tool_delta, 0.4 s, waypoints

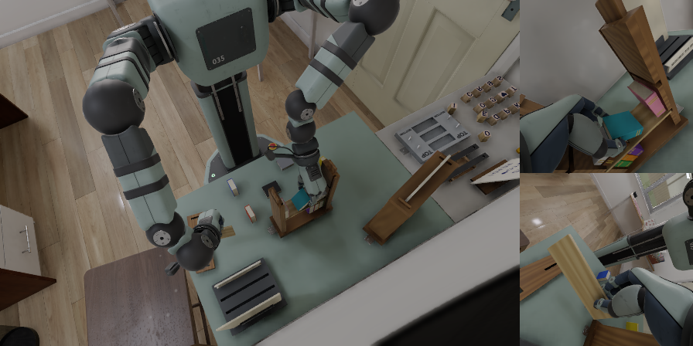R -172 730 211, 21 98 0, -26 6 96, 1, tips 13 34 105, 20 47 106, 5 47 106, -8 31 49. L 60 756 314, -11 99 -4, -46 -1 89, 24, tips 12 -13 104, 12 -62 105, 5 -36 58, -8 -34 52. Base. Camera 891, -8 89 46, 100 9 0

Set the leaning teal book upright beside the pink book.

R500500500500500500499t502519492i498491496m499491496r500500500 L514501498501501500485t500494499i500506499m500499497r500499498 B500500500
